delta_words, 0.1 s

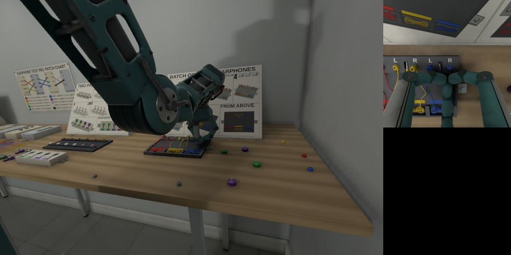R 17 240 592, 5 99 16, 67 8 -74, 6, tips 0 -11 137, 10 6 137, -10 6 136. Base. Camera 255, -3 30 95, 100 10 0

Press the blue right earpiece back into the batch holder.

R left 5 down 7 away 2 tipaway 0 close 6t500505500i495497500m504498500 B500500500
